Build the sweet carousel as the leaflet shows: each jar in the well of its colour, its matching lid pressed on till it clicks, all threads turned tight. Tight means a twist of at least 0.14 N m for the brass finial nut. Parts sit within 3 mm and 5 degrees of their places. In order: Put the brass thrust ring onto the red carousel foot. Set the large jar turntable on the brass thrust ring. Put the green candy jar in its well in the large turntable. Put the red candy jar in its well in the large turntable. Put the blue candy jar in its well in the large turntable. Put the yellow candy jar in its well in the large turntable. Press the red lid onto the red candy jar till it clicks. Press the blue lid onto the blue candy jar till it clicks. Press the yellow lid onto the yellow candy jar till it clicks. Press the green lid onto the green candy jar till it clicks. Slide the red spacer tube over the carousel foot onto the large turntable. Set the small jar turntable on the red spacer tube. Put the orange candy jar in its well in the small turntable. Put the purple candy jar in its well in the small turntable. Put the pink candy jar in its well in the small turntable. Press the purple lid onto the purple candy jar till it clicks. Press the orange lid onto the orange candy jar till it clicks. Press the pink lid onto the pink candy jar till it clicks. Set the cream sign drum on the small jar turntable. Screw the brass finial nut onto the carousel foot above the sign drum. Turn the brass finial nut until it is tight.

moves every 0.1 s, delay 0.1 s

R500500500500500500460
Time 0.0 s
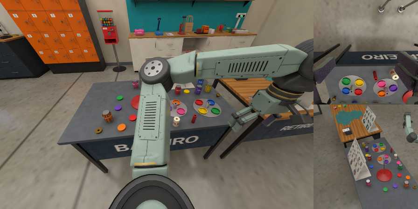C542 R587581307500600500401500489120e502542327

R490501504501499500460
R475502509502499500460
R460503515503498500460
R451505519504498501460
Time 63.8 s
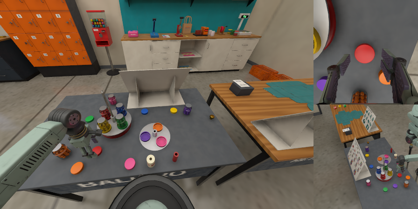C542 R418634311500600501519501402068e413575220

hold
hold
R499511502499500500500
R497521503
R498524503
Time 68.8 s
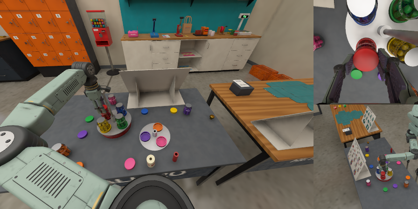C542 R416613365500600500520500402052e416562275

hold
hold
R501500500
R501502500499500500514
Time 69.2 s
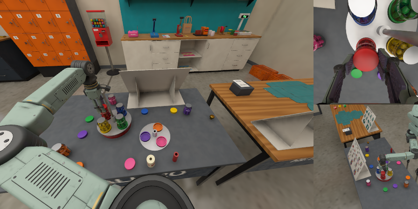C542 R417612365500600500520500402052e416561275

hold
R500501500
R499499500500500499500
R500497500
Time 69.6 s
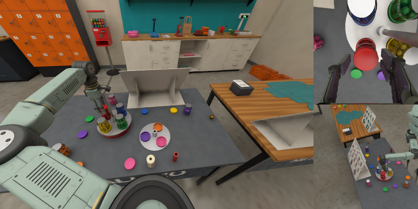C542 R417612365500600500520500402066e416561276

R500484500
R500467500
R500451500
R500445500
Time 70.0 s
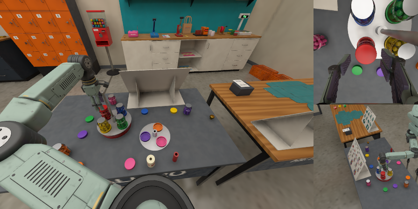C542 R417603365500600500520500402066e417558276

R500442500
R501444502500501500503
R506449510500505500500
R512456519500509500500
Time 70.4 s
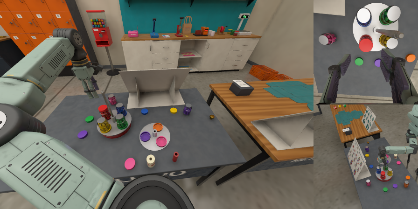C542 R417580366501600500518500402067e422547279

R520477528500514501500
R526498533500518501500
R530514531500520501500
R532521525500520500500
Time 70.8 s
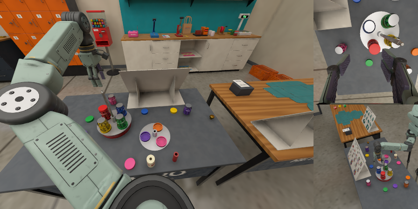C542 R426572377500600500497500400069e431543292

R534525519500520500500
R536528515500519500500
R537532511500519500500
R538534508501520500500
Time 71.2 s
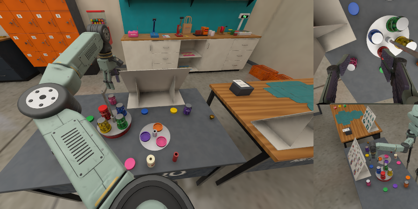C542 R440583385500600499469499405069e434548299

R538536505501520500500
R540539503500520499500
R541540502500520499500
R541540501500520499500
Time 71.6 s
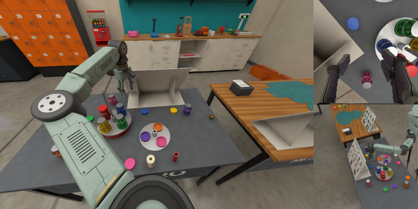C542 R456598387500600500443500417069e433555301

R540541501500519500500
R538543501500518500500
R531547501500515500500
R524550500500512499500
